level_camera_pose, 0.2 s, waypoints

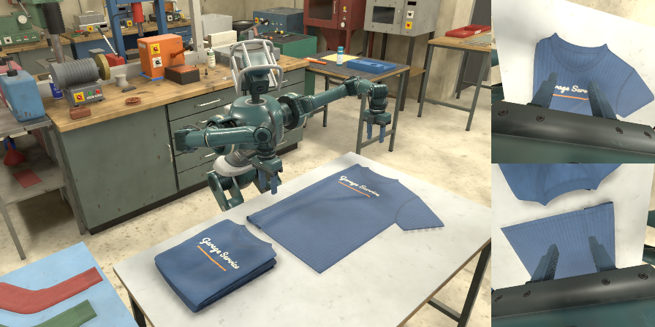R 51 731 1163, 4 100 -5, -61 7 79, 50. L 539 734 1545, 4 100 -5, 61 -6 -79, 51. Base. Camera 1724, -2 48 88, 100 4 0
R513683541504600495439507579050 L635684636504600495561494421051 B500500500

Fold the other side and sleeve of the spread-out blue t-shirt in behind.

R516679538501600498439502579050 L636679632502600499561498421051
